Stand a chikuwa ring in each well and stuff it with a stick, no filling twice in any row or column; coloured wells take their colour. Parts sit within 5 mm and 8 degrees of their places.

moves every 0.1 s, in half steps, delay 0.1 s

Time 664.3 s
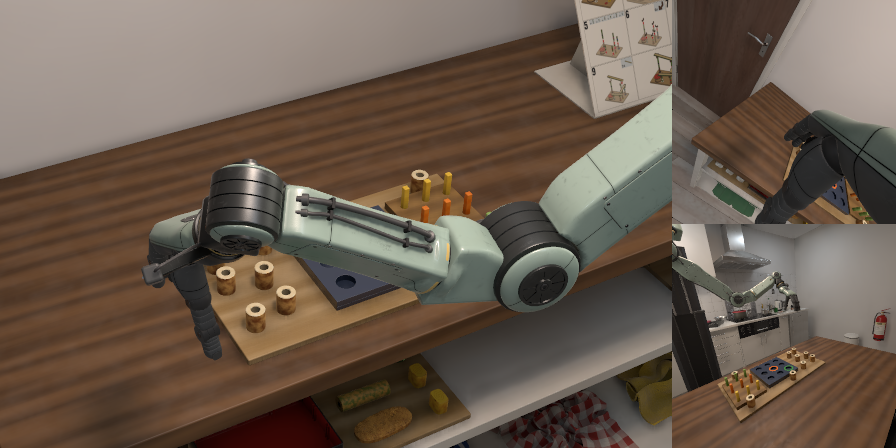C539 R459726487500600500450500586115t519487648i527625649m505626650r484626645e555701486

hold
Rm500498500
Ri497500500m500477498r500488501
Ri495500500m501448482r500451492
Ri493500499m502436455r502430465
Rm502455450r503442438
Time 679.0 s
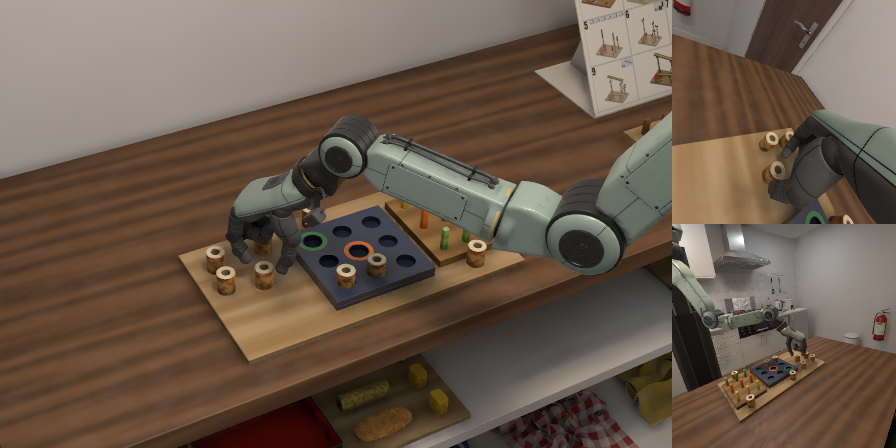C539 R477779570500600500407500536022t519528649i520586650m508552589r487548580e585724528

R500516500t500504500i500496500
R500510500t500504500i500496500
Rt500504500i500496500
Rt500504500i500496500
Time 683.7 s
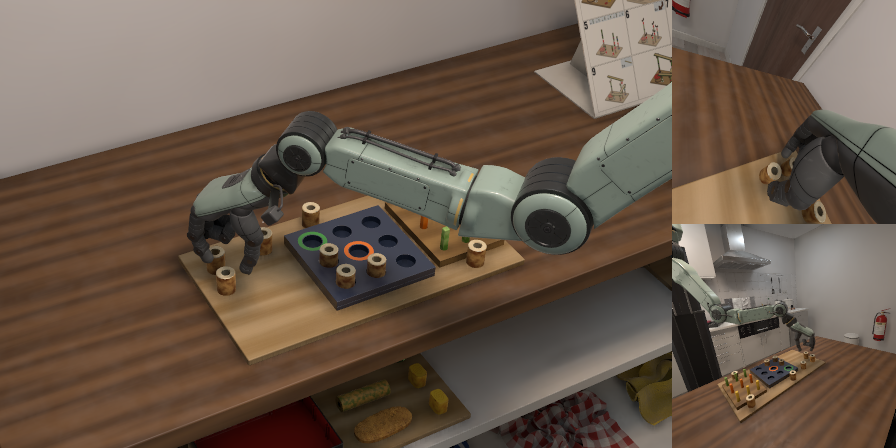C539 R463775567501600500407501536026t519524649i520588650m508552589r487548579e573717529

hold
R501512502t500502500i500497500
R501522502t500505500i500494500
R501526502t500505500
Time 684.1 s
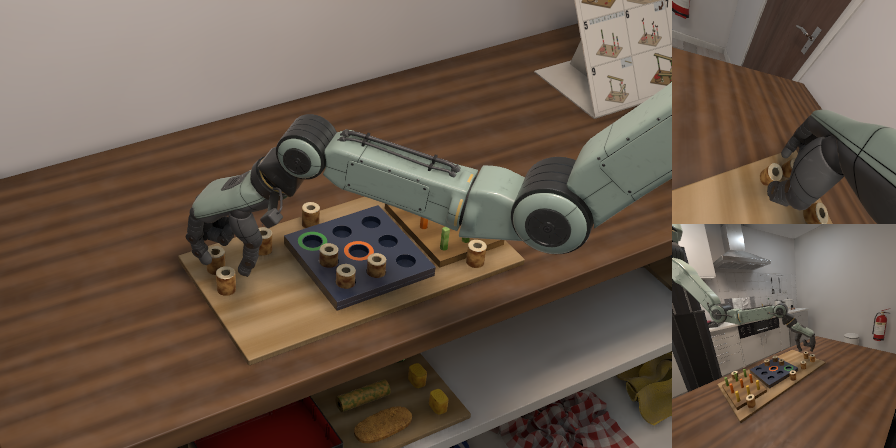C539 R462777566500600500407500536026t519525649i520587650m508552589r487548579e572717529

R501524502t500505500i501494500
R500516500t500504500i501494500
R500508500t500504500i501494500
R500504500t500504500i500494500
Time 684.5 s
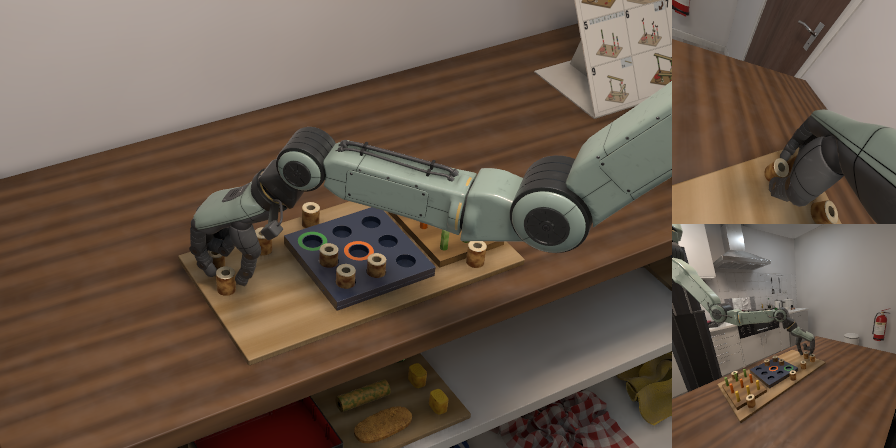C539 R462782567500600500407500536016t519531649i521580650m508552589r487548579e572717529

R500500500t500501500i500496500
R503482501t500503499i500496499m500500499r500500499
R508462502t500505499i501495498m500500496r500500497
R525442509t500508498i501493498r500500496
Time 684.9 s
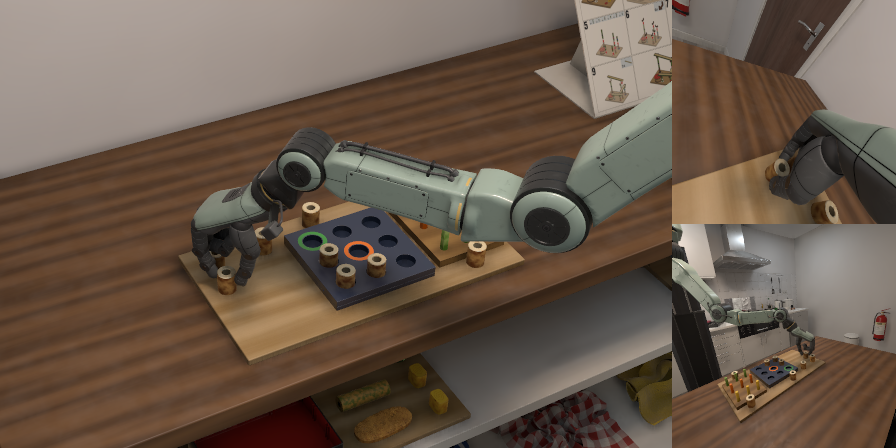C539 R463780567500600500407500536013t519532649i521576651m508552589r487548579e572717529

R548436518m500500496
R570454526t501507499i501494499m500500496r500500497
R585478532m500500496r500500497
R591494535
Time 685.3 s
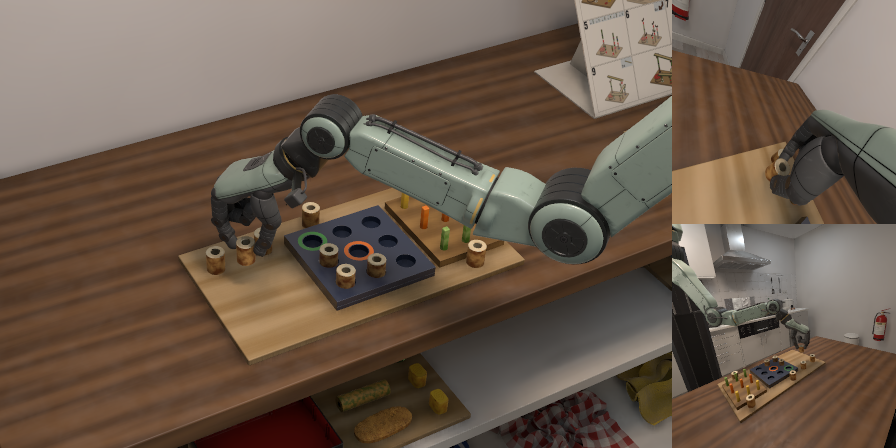C539 R472768570499600500407499536012t519533648i521576650m508553584r487549575e581722529

R591500535m500500498r500501498
R591502535
R591502535
R588506533
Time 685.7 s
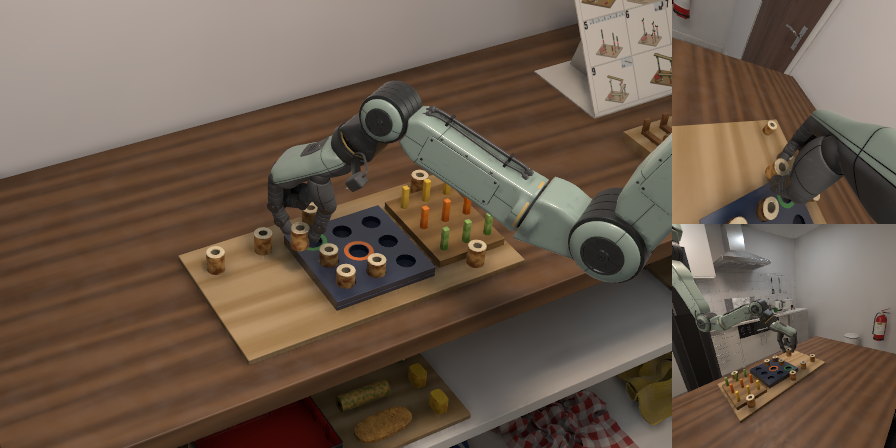C539 R492768578499600500407499536012t519533649i521576651m508553581r487549572e595728528

R582514531
R565526524
R542534516
R523530508
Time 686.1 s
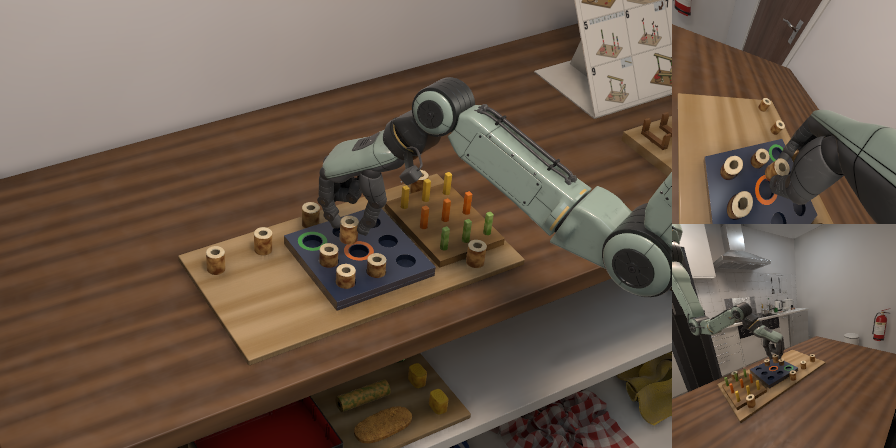C539 R510771585499600500407499536012t519533649i521576651m508553581r487550572e606732526

R509524504
hold
hold
R500500500
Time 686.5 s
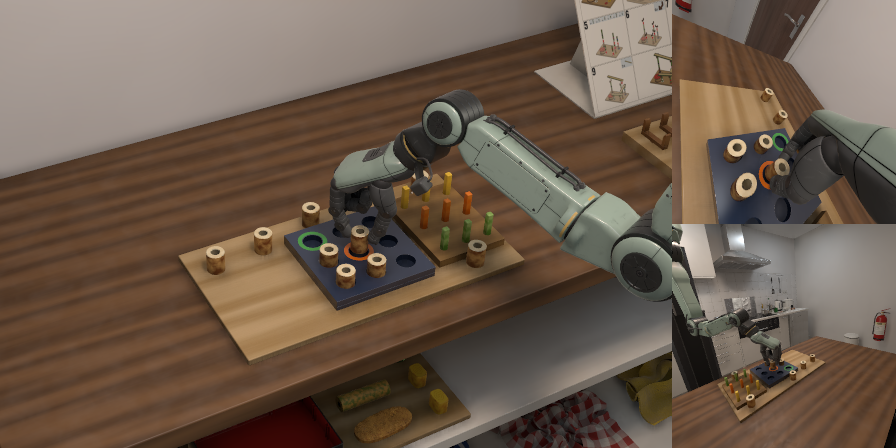C539 R513776586500600500407500536012t519533649i521576651m508553581r487550572e608732525

hold
hold
R500502500
R500504500
R500510500
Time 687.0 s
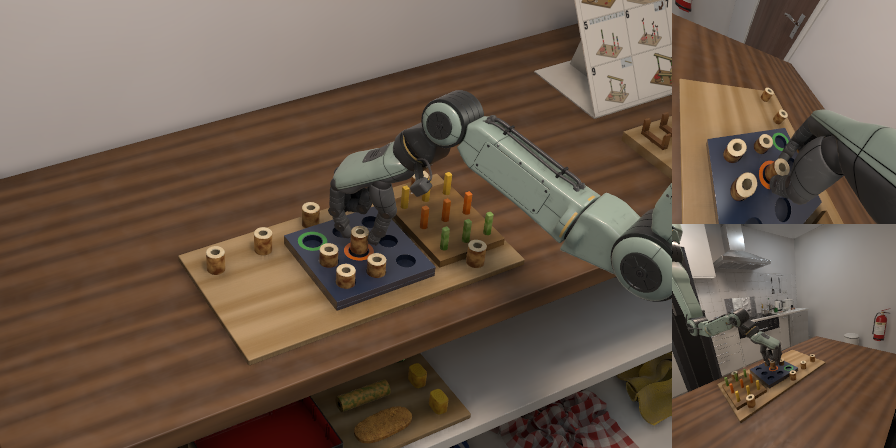C539 R513776586500600500407500536012t519533649i521576651m508553581r487550572e608732525

R500512500
R500512500
R500510500
R500506500
